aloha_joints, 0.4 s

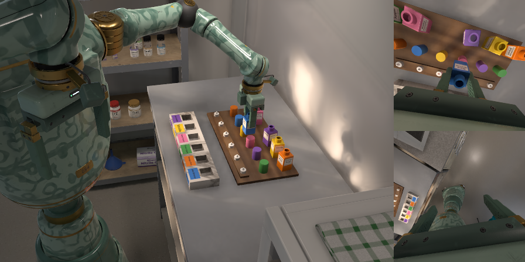R joints 137 39 -103 95 -101 128 -170, 408 -202 500, 0 0 -100, 0 -100 0, 110. L joints 82 82 -102 91 110 -79 79, 377 533 115, 1 0 -100, 74 -67 1, 35. Torso joints 435. Base. Camera 822 -502 879, -44 68 -59, 84 54 0
[1.432, 1.435, -1.777, 1.587, 1.923, -1.373, 1.382, 0.32, 2.391, 0.689, -1.801, 1.663, -1.765, 2.239, -2.971, 1.00, 0.435, 0.000, 0.000, 0.000]

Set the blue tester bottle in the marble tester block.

[1.416, 1.413, -1.762, 1.907, 1.814, -1.428, 1.744, 0.26, 2.391, 0.689, -1.801, 1.663, -1.765, 2.238, -2.971, 1.00, 0.435, 0.000, 0.000, 0.000]
